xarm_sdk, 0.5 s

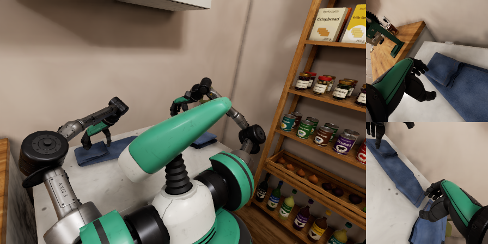R 493 -289 1042, 8 1 -100, 97 24 8, 46, tips 14 16 124, 21 77 126, 4 78 126, -12 78 122, -27 80 109. L 617 68 940, 0 -1 -100, -53 -85 1, 64, tips 15 -8 124, 21 -86 125, 4 -87 125, -13 -87 122, -27 -89 109. Base. Camera -138 250 1420, 67 -60 -44, -64 -76 8
right.set_servo_cartesian([493.1, -289.3, 1041.8, 175.7, 0.7, 103.9])
right.set_gripper_position(405)
right.move_thumb(14.4, 16.4, 124.4)
right.move_index(21.1, 76.7, 125.7)
right.move_middle(4.1, 77.5, 125.5)
right.move_ring(-12.1, 77.6, 122.0)
right.move_little(-27.4, 79.9, 109.2)
left.set_servo_cartesian([617.0, 68.4, 939.7, 179.6, 0.0, -32.1])
left.set_gripper_position(565)
left.move_thumb(15.0, -7.6, 124.3)
left.move_index(21.0, -86.1, 125.0)
left.move_middle(4.0, -86.7, 125.3)
left.move_ring(-12.8, -87.3, 121.7)
left.move_little(-27.3, -88.5, 108.9)
base.move(0.0, 0.0, 0.0)

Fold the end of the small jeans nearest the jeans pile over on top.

right.set_servo_cartesian([486.4, -289.5, 1041.4, 175.9, 0.6, 104.2])
right.set_gripper_position(408)
right.move_thumb(14.6, 16.2, 124.5)
right.move_index(21.1, 76.9, 125.8)
right.move_middle(4.2, 77.2, 125.8)
right.move_ring(-12.2, 77.4, 122.0)
right.move_little(-27.3, 79.5, 109.2)
left.set_servo_cartesian([616.8, 67.7, 937.7, 179.6, 0.1, -16.2])
left.set_gripper_position(564)
left.move_thumb(15.1, -7.9, 124.3)
left.move_index(21.0, -86.0, 125.0)
left.move_middle(3.8, -86.0, 125.2)
left.move_ring(-13.2, -86.6, 121.7)
left.move_little(-27.8, -88.4, 109.1)
base.move(-0.1, 0.0, 0.0)
